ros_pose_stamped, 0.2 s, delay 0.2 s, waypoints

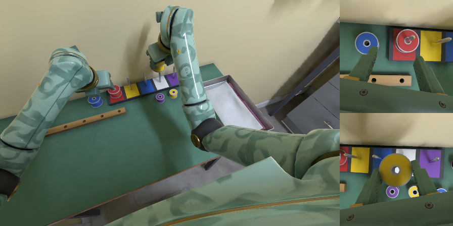R 595 -146 147, 48 13 -87, 26 -96 0, 48. L 585 80 104, 49 -9 -87, -16 -99 1, 60. Base. Head -20 57. Camera 146 -24 523, 51 -19 -84, -35 -94 0
right_pose: {position: {x: 0.5954, y: -0.1461, z: 0.1474}, orientation: {x: -0.958, y: -0.128, z: -0.256, w: 0.034}}
right_gripper: {position: 0.0477}
left_pose: {position: {x: 0.5853, y: 0.0797, z: 0.1036}, orientation: {x: 0.963, y: -0.077, z: 0.257, w: 0.024}}
left_gripper: {position: 0.0601}
base: {forward: 0.0000, left: 0.0000, turn_left: 0.000}
head: {pan: -0.353, tilt: 1.001}

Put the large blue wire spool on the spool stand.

right_pose: {position: {x: 0.6028, y: -0.1116, z: 0.1474}, orientation: {x: -0.956, y: -0.137, z: -0.255, w: 0.038}}
right_gripper: {position: 0.0377}
left_pose: {position: {x: 0.5769, y: 0.1147, z: 0.0986}, orientation: {x: 0.963, y: -0.090, z: 0.254, w: 0.027}}
base: {forward: -0.0005, left: -0.0003, turn_left: 0.000}
head: {pan: -0.354, tilt: 1.001}
